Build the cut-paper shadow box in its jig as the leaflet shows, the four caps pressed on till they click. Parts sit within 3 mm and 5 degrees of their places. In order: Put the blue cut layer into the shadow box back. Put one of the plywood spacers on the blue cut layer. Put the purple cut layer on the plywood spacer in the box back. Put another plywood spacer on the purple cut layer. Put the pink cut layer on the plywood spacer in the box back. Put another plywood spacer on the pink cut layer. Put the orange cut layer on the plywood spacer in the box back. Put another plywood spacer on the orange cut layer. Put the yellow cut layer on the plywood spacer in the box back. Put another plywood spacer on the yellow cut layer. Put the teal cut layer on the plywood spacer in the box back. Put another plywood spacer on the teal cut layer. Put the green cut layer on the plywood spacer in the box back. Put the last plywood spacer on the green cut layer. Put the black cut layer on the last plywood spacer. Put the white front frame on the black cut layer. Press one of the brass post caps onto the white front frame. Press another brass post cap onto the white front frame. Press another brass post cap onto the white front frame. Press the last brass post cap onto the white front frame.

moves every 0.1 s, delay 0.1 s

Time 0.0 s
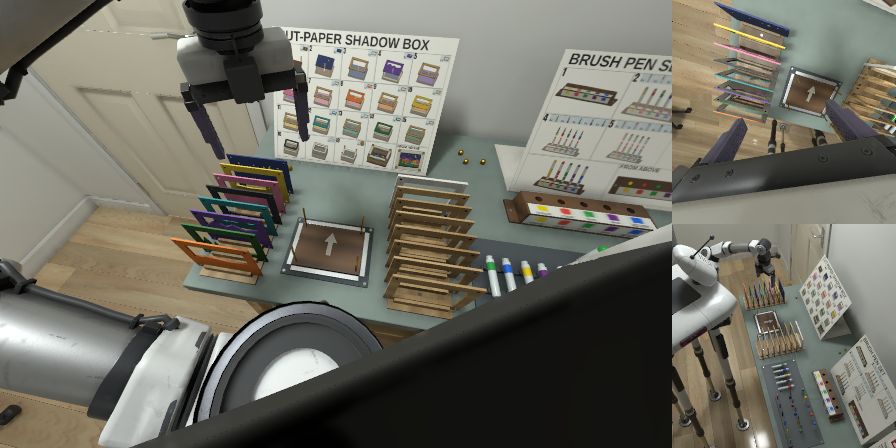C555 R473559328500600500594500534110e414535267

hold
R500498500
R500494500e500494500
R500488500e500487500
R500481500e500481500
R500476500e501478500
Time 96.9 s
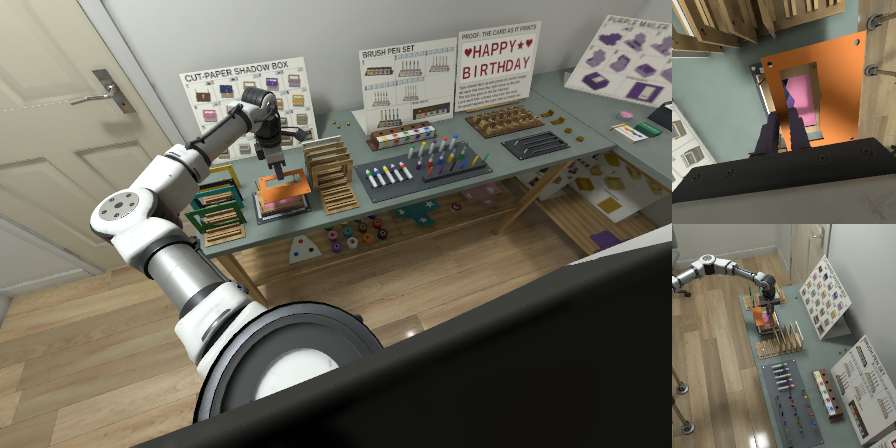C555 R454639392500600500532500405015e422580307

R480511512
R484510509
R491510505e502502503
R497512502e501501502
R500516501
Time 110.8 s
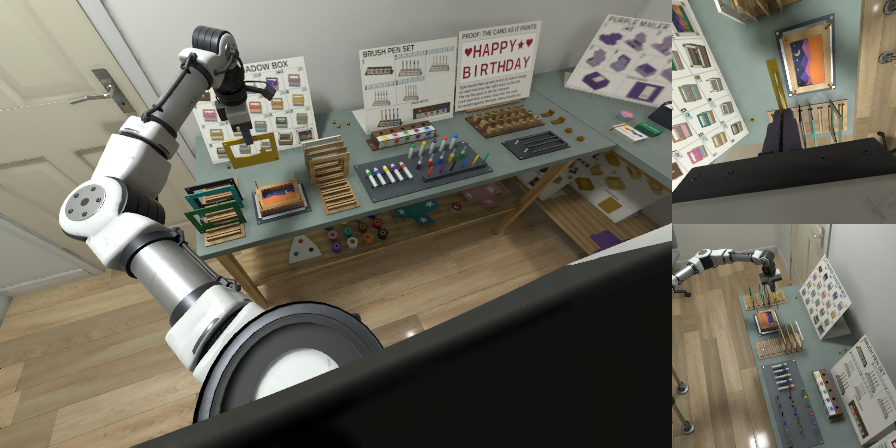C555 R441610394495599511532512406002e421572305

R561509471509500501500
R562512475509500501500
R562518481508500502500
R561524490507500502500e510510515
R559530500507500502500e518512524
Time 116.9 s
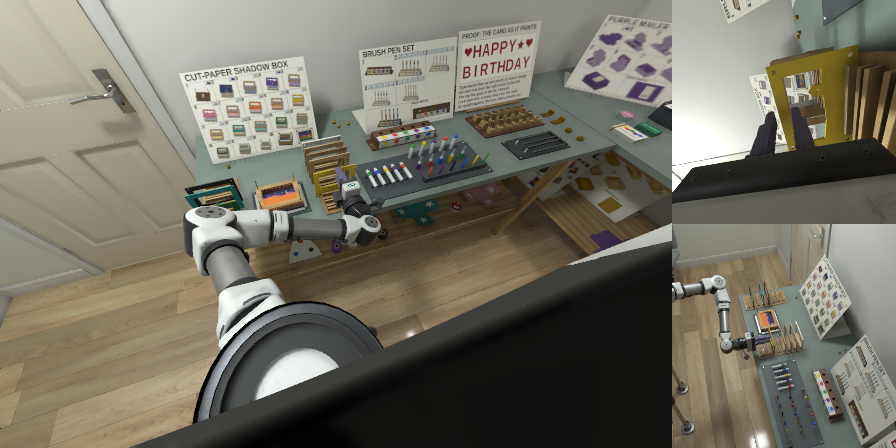C555 R499637396467503595501600497022e437602317

hold
hold
hold
R500500500500500500478
hold
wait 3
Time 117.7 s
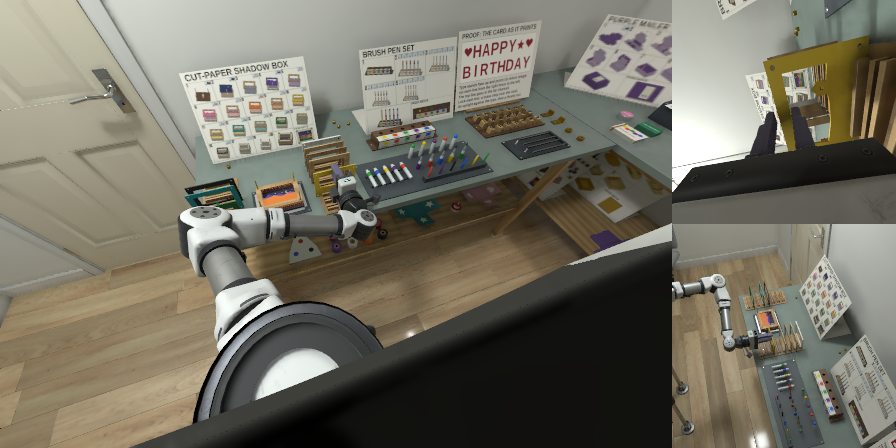C555 R496637399467505594502600495016e436601316

hold
R500494500499500500500
R499483500498501500500
R495475499493500498500e488481496
R489474497483500494500e480473490
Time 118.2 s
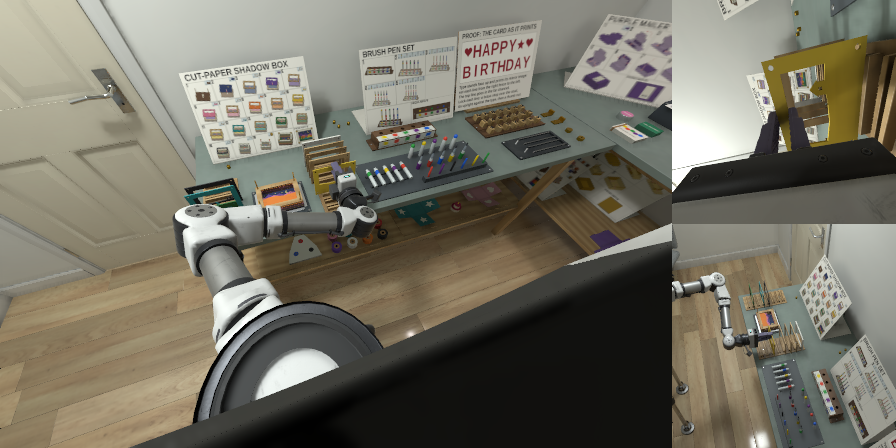C555 R496633399468507594502600493015e435599316

R485475494474500491500
R482476492469501489500
R481479491468501489500
R478484491467501489500
R474493492466500488500
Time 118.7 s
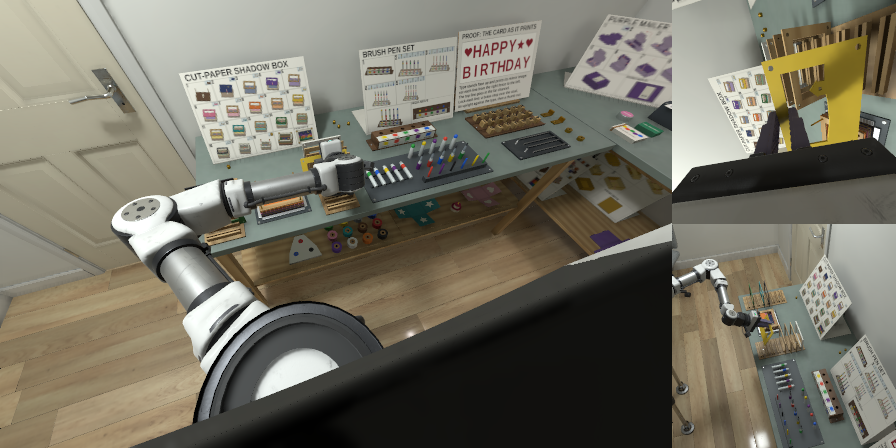C555 R488621395472555579517584448015e424586309

R469503494466500488500
R464514496466500488500
R458525498466500488500e497499496
R456532498468500489500
R456534498470501490500
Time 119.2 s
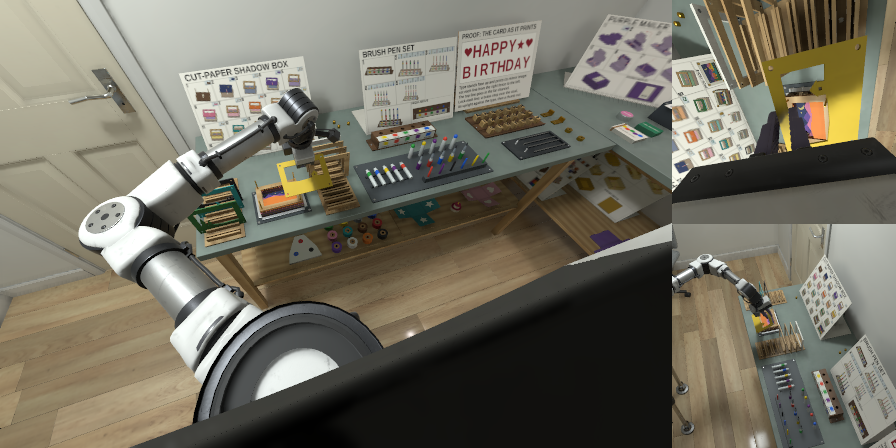C555 R469627393488594533531535411015e420581303

R464530498475501491500
R474522499482500494500
R485513499490500497500
R493505499
hold
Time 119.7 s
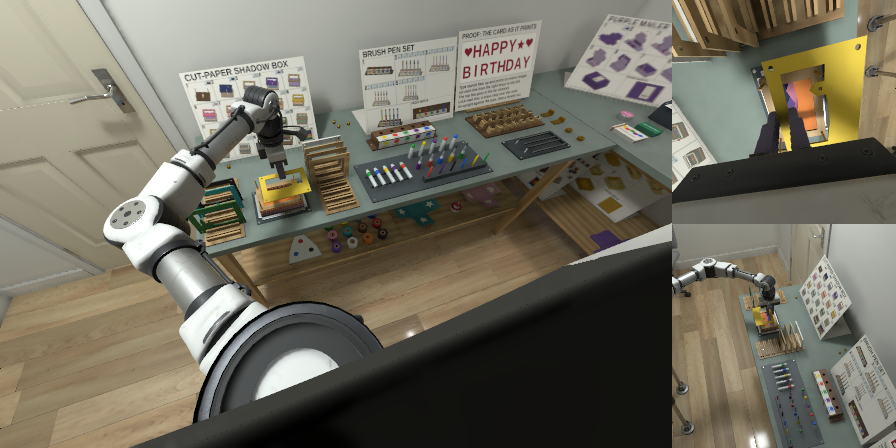C555 R455638392500600500532500405015e423585307

R500500500
hold
hold
R491505506
R483509511500500501500
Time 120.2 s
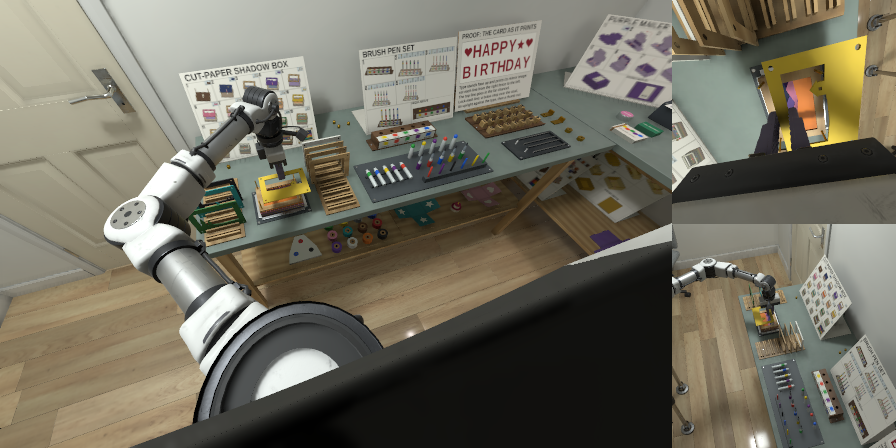C555 R455638392500600500532500405015e423585307

R481511512
R485510510
R490510506e502500503
R496511502
R499514500
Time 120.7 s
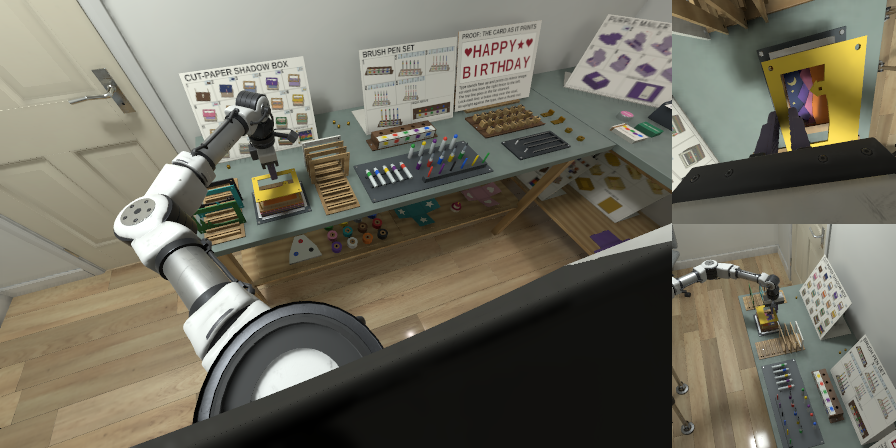C555 R448644397499600500532500405015e425586309

R500517500
R500520500
R500520500
R500514500
hold
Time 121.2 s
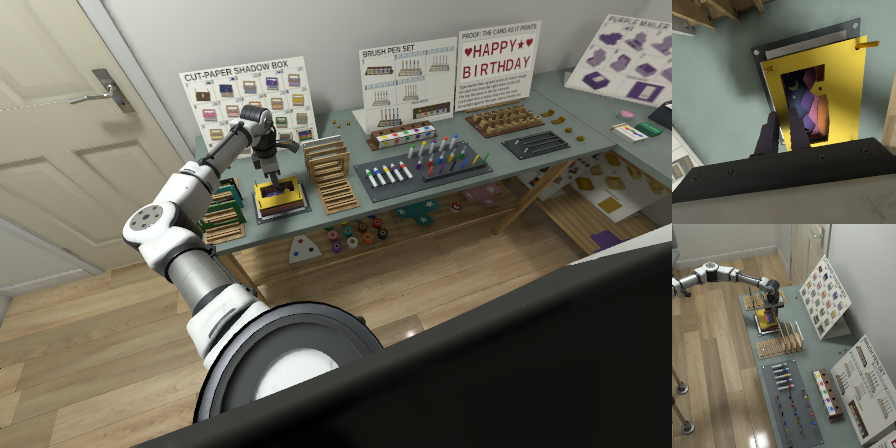C555 R448653397499600500532500405015e426590309

hold
R500501500500500500510
R500501500500500500507
hold
hold
R500497500
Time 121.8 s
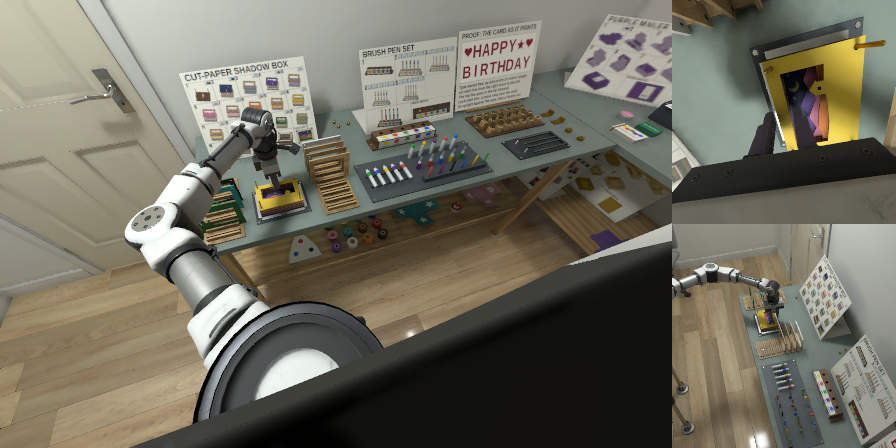C555 R448653397499600500532500405025e426591309

R500485500
R502472500501500500500e496483499
R512462501510501503500e489482491
R524461502519502506500e483486481
R534466503528503507500
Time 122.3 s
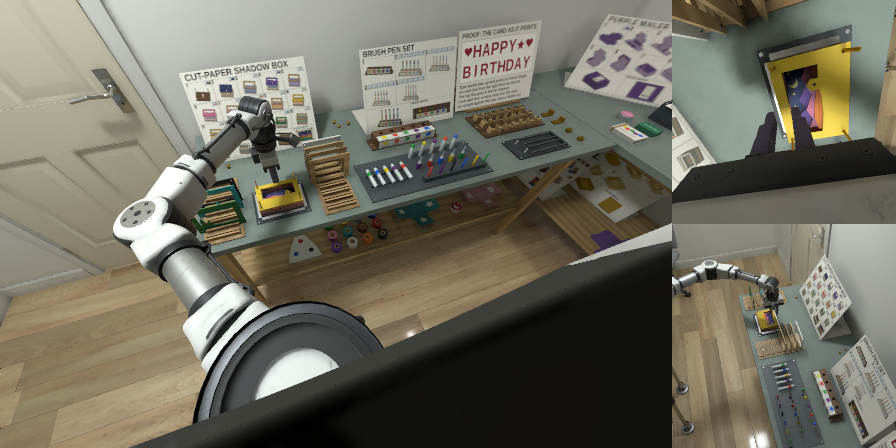C555 R449644397498600505532506405022e424586308

R540473503532504508500
R543476502534504509500
R544476502534504509500
R543479503535503509500
R541484504535502509500
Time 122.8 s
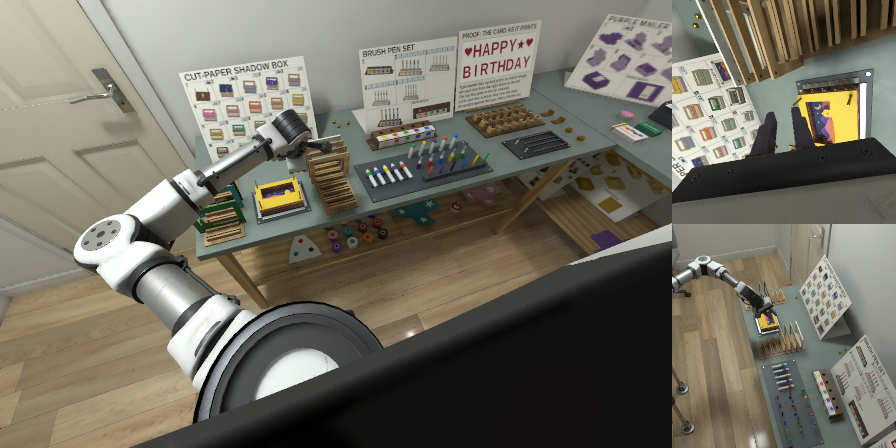C555 R469629398485581557521559422022e417586298

R538496506534500509500
R535507509534498509500e520537515
R531521512534495510500e529544520
R527529513533494509500e536546521
R520528514527494508500
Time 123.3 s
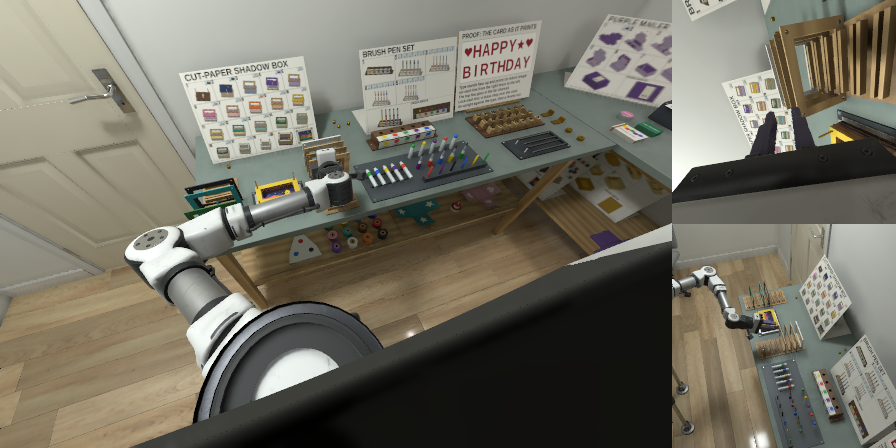C555 R488629402475531592508595470022e425602304

R513521516520496506500
R503511519511498504500
R496504520504499501500
R495500514
hold
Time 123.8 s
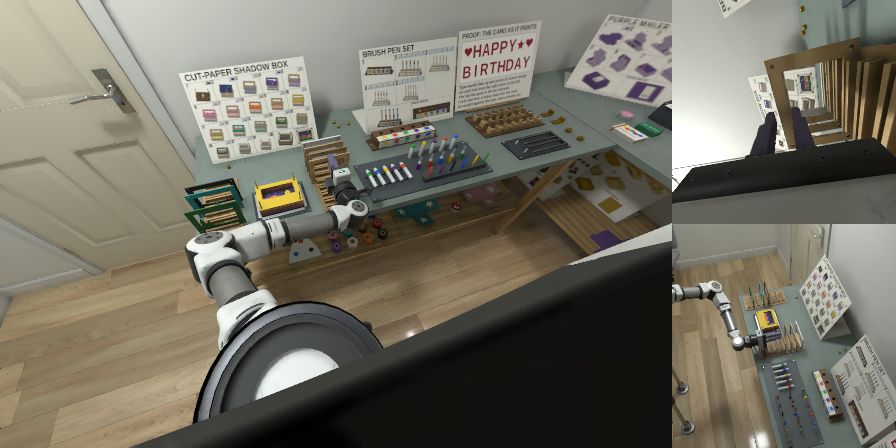C555 R493637411468500595500600500022e437614310

hold
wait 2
R499500501
R499500501500500501500
R500500501
hold
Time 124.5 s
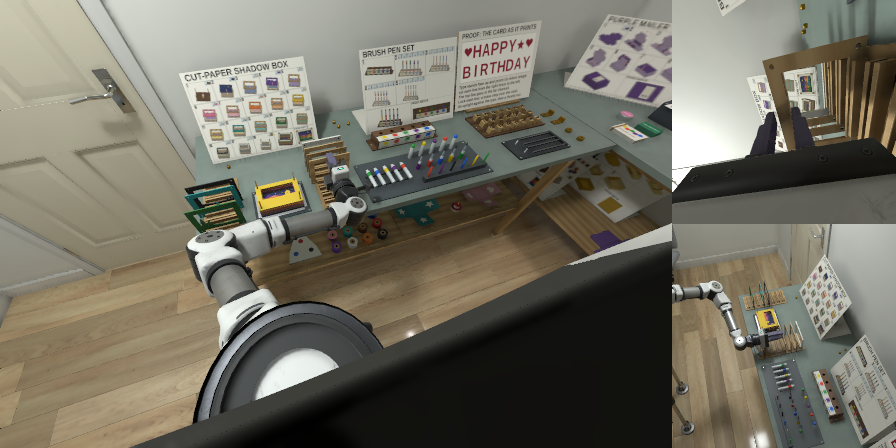C555 R492637413468500595500600500022e437614311

hold
R500500500500500500478
hold
hold
hold
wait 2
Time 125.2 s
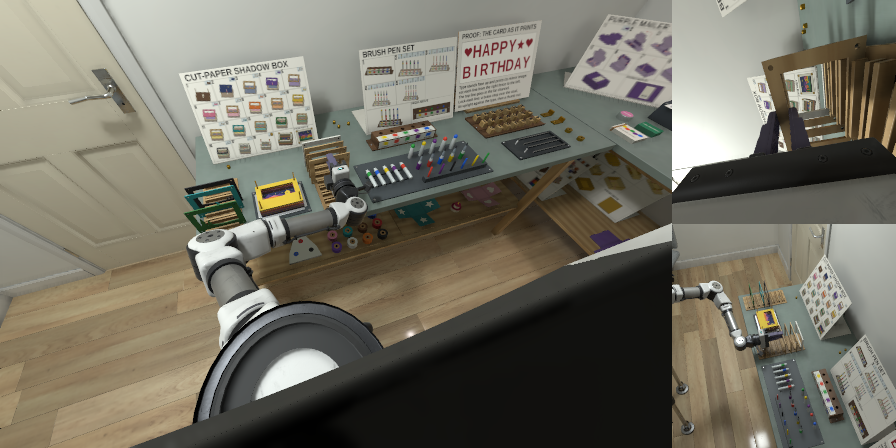C555 R493637413468500595500600500015e437614311

R500498500
R499488499499501499500
R498478498496501498500
R493473495488503495500e480477494
R488473491478505491500e472468488
R484474487471506488500e468461484
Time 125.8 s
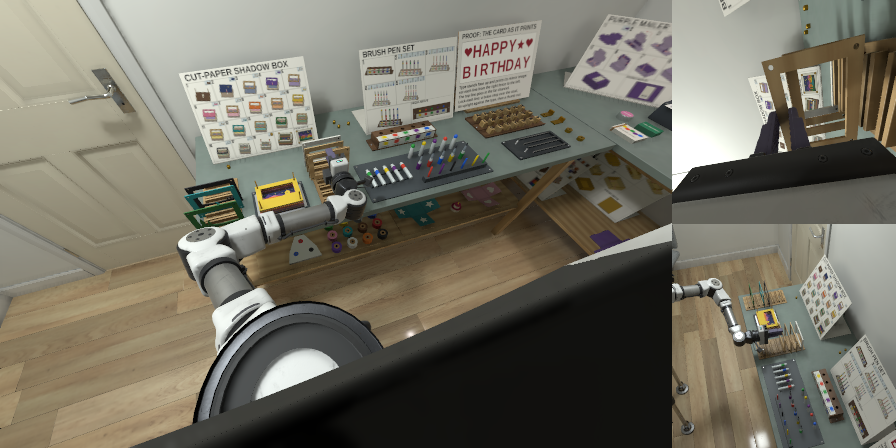C555 R491631412470508595503600492015e433609310

R484476484468507486500e471459483
R483481483467506486500e476459485
R480487483466506487500
R476497484465504488500
R470507485464502489500
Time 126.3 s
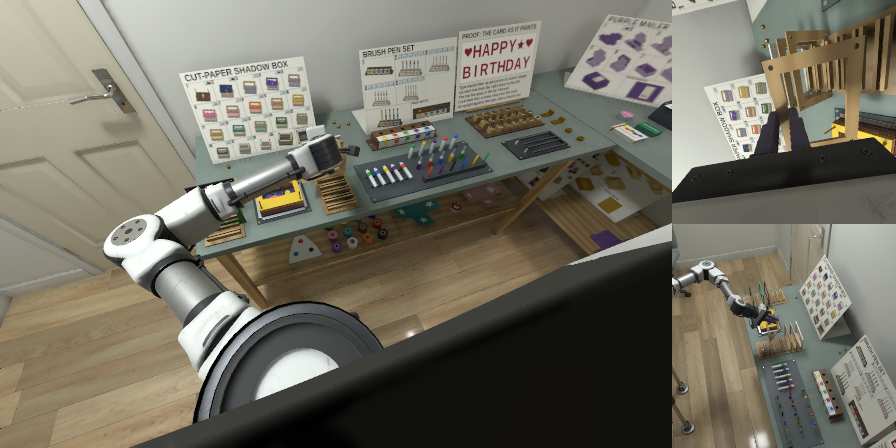C555 R483620404487562577520578441015e420589302

R465520485464499491500
R460529485464498494500
R460534485465497496500
R462534485468497497500
R470528488475498498500
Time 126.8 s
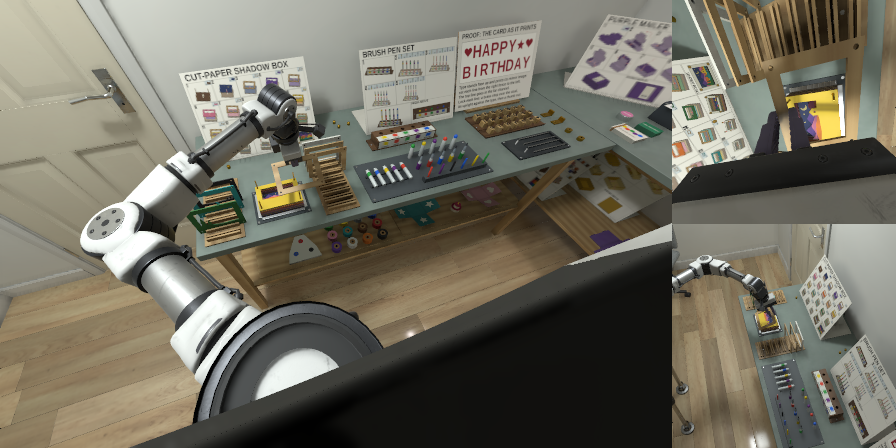C555 R464630396498596526529526408015e420583303

R480519491483498499500e508499510
R490509495492499500500
hold
R499500500500500500500
hold
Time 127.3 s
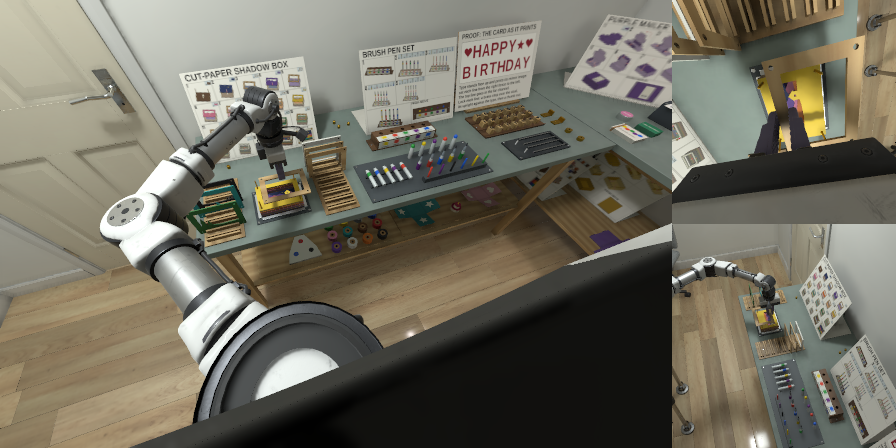C555 R455638392500600500532500405015e423583307

R499501502
R491504506
R483507511
R481509512
R485509510500501499500
